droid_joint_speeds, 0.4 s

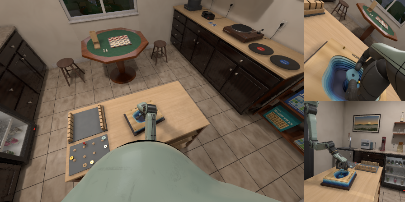R joints 8 6 93 18 -67 -29, 609 0 87, 0 1 -100, 95 33 0, 16, tips 23 31 129, 23 80 131, 8 53 78, -13 51 69. Torso joints 783. Base. Camera 103 -11 954, 59 -9 -80, -15 -99 0

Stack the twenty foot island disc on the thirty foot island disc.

[0.11, 0.11, -0.17, 0.04, 0.04, -0.07, 0.99, 0.000, 0.000, 0.000, 0.000, 0.000, 0.000, 0.000, 0.000, 0.000, 0.000, 0.000, 0.000, 0.000, 0.000, 0.000, 0.000]
